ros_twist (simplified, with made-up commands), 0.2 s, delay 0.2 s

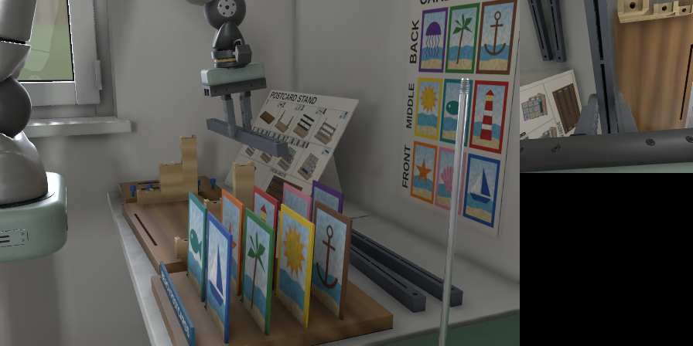R 464 -60 217, 12 1 -99, -99 -4 -12, 19. Base. Camera 159 -974 348, 35 91 -22, 94 -35 0

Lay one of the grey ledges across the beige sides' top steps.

twist: {linear: {x: -0.059, y: 0.105, z: -0.023}, angular: {x: -0.03, y: -0.05, z: 0.03}}
gripper: {position: 0.000}
cmd_vel: {linear: {x: 0.000, y: 0.000}, angular: {z: 0.00}}
